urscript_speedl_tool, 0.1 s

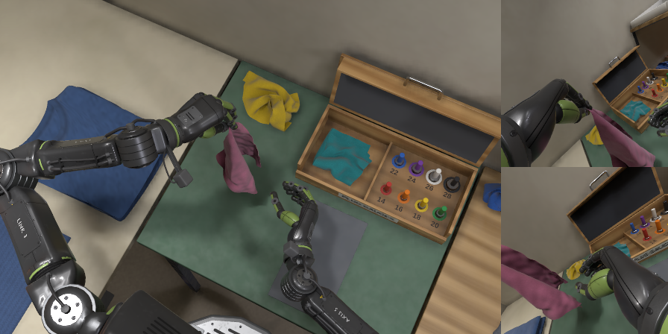R 12 1364 444, -58 27 77, 80 -1 61, 20, tips 15 29 124, 21 64 125, 4 64 125, -12 65 122, -27 67 110. L -94 1165 524, 41 88 23, -66 47 -59, 0, tips 13 -46 124, 22 -50 126, 7 -53 127, -12 -47 122, -28 -48 110. Base. Camera 2371, -4 94 35, 100 4 0

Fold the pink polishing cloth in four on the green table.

speedl(in_tool([0.024, 0.013, 0.071, 0.00, 0.00, 0.00]), a=5) # right
rq_move(202) # right
set_thumb([0.000, 0.000, 0.000]) # right
set_index([0.000, 0.000, 0.000]) # right
set_middle([0.000, 0.000, 0.000]) # right
set_ring([0.000, 0.000, 0.000]) # right
set_little([0.000, 0.000, 0.000]) # right
speedl(in_tool([0.000, 0.000, 0.000, 0.00, 0.00, 0.00]), a=5) # left
rq_move(255) # left
set_thumb([0.000, 0.000, 0.000]) # left
set_index([0.000, 0.000, 0.000]) # left
set_middle([0.000, 0.000, 0.000]) # left
set_ring([0.000, 0.000, 0.000]) # left
set_little([0.000, 0.000, 0.000]) # left
set_base([0.000, 0.000, 0.00])
